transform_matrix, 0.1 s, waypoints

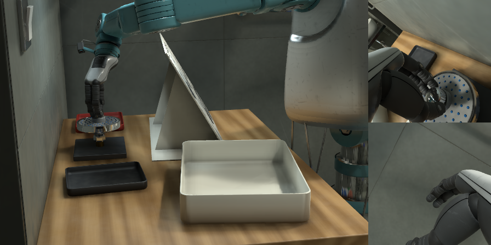R 402 -229 50, 54 1 -84, 78 -38 50, 70, tips 15 4 125, 21 89 125, 4 90 125. L 414 542 110, 0 0 -100, 65 -76 0, 22, tips 15 -28 124, 21 -65 126, 4 -65 125. Base. Camera -837 1308 465, 74 -62 -26, -65 -76 -2
right matrix: 0.312 0.779 0.544 0.402 0.925 -0.381 0.014 -0.229 0.218 0.498 -0.839 0.050; gripper: 0.070; thumb: 0.015 0.004 0.125; index: 0.021 0.089 0.125; middle: 0.004 0.090 0.125
left matrix: 0.756 0.654 0.002 0.414 0.654 -0.756 -0.003 0.542 0.000 0.004 -1.000 0.110; gripper: 0.022; thumb: 0.015 -0.028 0.124; index: 0.021 -0.065 0.126; middle: 0.004 -0.065 0.125
base: 0.000 0.000 0.000

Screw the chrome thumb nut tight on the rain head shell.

right matrix: 0.312 0.775 0.549 0.401 0.924 -0.383 0.015 -0.229 0.222 0.503 -0.836 0.050; thumb: 0.015 0.004 0.124; middle: 0.004 0.091 0.125
left matrix: 0.819 0.573 0.001 0.413 0.573 -0.819 -0.005 0.542 -0.002 0.005 -1.000 0.110; gripper: 0.006; thumb: 0.017 -0.046 0.119; index: 0.021 -0.054 0.122; middle: 0.004 -0.061 0.123
base: 0.001 0.000 0.000
